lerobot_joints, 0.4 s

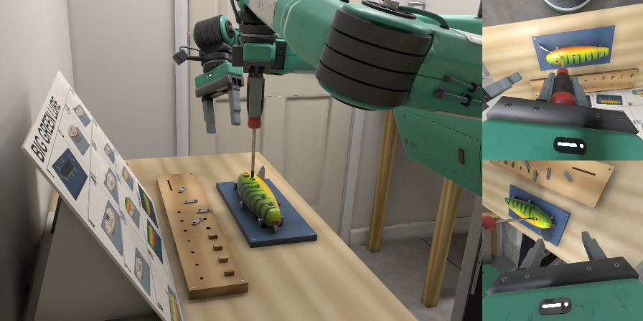R joints 75 64 -64 116 -73 81 -159, 513 -240 111, 0 49 -87, 50 -75 -43, 70. L joints 100 6 -80 96 101 -100 -106, 487 -98 180, 0 0 -100, 29 96 0, 29. Torso joints 569. Base. Camera 747 725 387, -26 -90 -34, -96 27 3
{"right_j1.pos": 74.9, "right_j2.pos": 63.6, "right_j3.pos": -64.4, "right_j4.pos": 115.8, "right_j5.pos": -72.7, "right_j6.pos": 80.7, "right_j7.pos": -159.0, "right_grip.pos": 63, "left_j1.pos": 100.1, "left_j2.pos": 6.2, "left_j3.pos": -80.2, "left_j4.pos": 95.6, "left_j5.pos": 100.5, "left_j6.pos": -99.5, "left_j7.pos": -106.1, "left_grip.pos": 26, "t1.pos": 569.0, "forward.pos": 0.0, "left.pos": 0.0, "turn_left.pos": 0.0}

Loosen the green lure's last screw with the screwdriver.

{"right_j1.pos": 74.9, "right_j2.pos": 63.6, "right_j3.pos": -64.4, "right_j4.pos": 115.8, "right_j5.pos": -72.7, "right_j6.pos": 80.7, "right_j7.pos": -159.0, "right_grip.pos": 63, "left_j1.pos": 99.5, "left_j2.pos": 6.2, "left_j3.pos": -79.7, "left_j4.pos": 95.5, "left_j5.pos": 100.3, "left_j6.pos": -99.9, "left_j7.pos": -112.3, "left_grip.pos": 17, "t1.pos": 569.1, "forward.pos": 0.0, "left.pos": 0.0, "turn_left.pos": 0.0}
